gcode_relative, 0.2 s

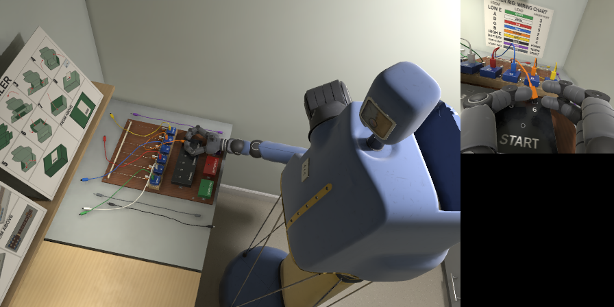R 500 -569 65, 96 -23 -13, -21 -97 16, 15, tips 0 -20 159, 15 17 159, -15 19 160. Base. Camera 511 478 1557, -13 -54 -83, -99 5 12

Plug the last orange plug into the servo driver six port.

G91 G1 X3.4 Y-0.9 Z-0.5 A0.0 B0.0 C0.0 S15.2
